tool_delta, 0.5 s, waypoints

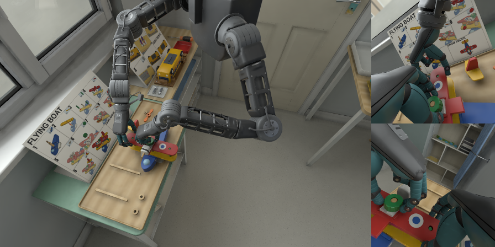R -259 760 483, 18 98 -6, -29 0 -96, 47, tips 16 14 124, 24 77 125, 6 76 126, -10 43 56. L -172 739 458, 0 100 0, 100 0 3, 31, tips 16 -24 124, 23 -70 125, 6 -71 125, -10 -40 64. Base. Camera 867, -2 81 59, 100 3 0

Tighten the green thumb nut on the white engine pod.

R500501500500500500485t499515498i499492499m500493498r500500500 L498500501499500563481t500484496i499507498m499508498r500500499 B500500500
